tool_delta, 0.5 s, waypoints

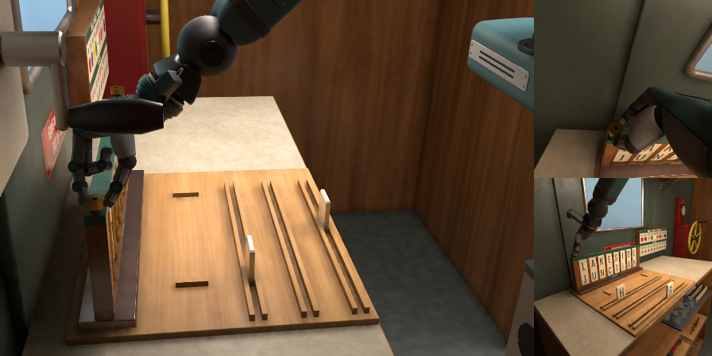R -209 385 740, -13 89 -43, -96 -1 28, 10, tips 11 27 123, 16 60 126, 7 45 63. Base. Camera 597, 1 43 90, 100 -3 0

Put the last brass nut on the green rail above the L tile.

R500497502482545524490t509514497i502484494m500500500
